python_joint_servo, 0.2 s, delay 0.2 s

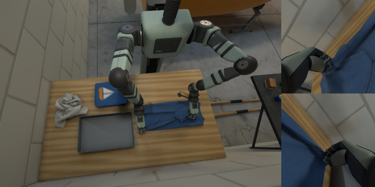R joints 107 13 16 110 9 58 -13, 537 -173 31, 34 0 -94, 94 0 34, 1, tips 14 36 102, 17 50 105, 3 50 104, -10 47 103. L joints 107 24 28 122 19 66 -17, 489 159 54, 32 -1 -95, -95 0 -32, 0, tips 10 -38 103, 17 -49 106, 3 -49 106, -11 -42 103. Torso joints 754. Base. Camera 636 -225 982, -35 7 -94, 11 99 3
right.servo_j([1.875, 0.227, 0.288, 1.924, 0.155, 1.017, -0.220])
right.gripper.move(0.001)
right.move_thumb(0.014, 0.036, 0.102)
right.move_index(0.017, 0.050, 0.105)
right.move_middle(0.003, 0.050, 0.104)
right.move_ring(-0.010, 0.047, 0.103)
left.servo_j([1.874, 0.415, 0.489, 2.135, 0.339, 1.155, -0.298])
left.gripper.move(0.000)
left.move_thumb(0.010, -0.038, 0.103)
left.move_index(0.017, -0.049, 0.106)
left.move_middle(0.003, -0.049, 0.106)
left.move_ring(-0.011, -0.042, 0.103)
torso.move(0.754)
base.move(0.000, 0.000, 0.000)

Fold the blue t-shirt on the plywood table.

right.servo_j([1.846, 0.208, 0.264, 1.921, 0.112, 1.082, -0.229])
right.gripper.move(0.000)
right.move_thumb(0.015, 0.046, 0.098)
right.move_index(0.017, 0.042, 0.102)
right.move_middle(0.003, 0.047, 0.103)
right.move_ring(-0.010, 0.047, 0.102)
left.servo_j([1.818, 0.296, 0.357, 2.097, 0.154, 1.252, -0.303])
left.move_thumb(0.015, -0.049, 0.098)
left.move_index(0.017, -0.037, 0.101)
left.move_middle(0.003, -0.043, 0.103)
left.move_ring(-0.011, -0.043, 0.102)
